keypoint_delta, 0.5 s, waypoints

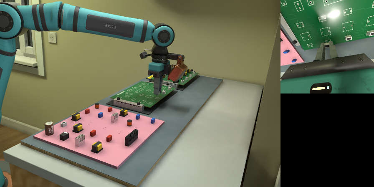R 88 340 1004, 0 100 -1, 46 1 89, 16. Camera 409, 2 33 94, 100 -5 0

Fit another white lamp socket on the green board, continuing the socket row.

R501500502507500516493500488
